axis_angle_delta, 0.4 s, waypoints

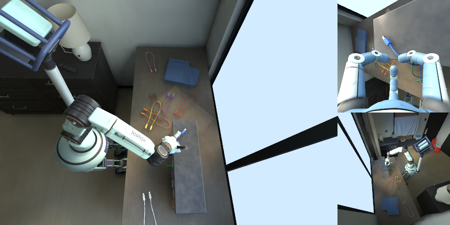R 512 -151 295, 51 43 -75, -56 -50 -67, 23, tips 0 -20 132, 17 10 132, -17 10 132. Base. Camera 369 -411 1208, 13 43 -89, 98 -20 5

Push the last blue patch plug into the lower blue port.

position: 3.4 2.8 -1.6; rotation: -0.50 0.73 -0.45 7.7; gripper: 2.4; index: 0.0 0.0 0.0; middle: 0.0 0.0 0.0
base: 0.0 0.0 0.0
